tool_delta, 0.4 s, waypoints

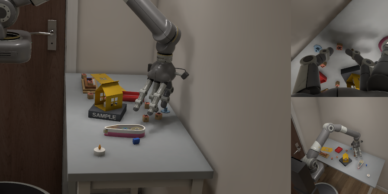R 102 558 1564, 0 100 0, -53 0 -85, 36, tips 0 -31 176, 30 125 157, 0 29 177, -30 124 157. Camera 617, 3 32 95, 100 -8 0

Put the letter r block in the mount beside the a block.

R498500524500500501492t500504500i500499500m500497501r500501500
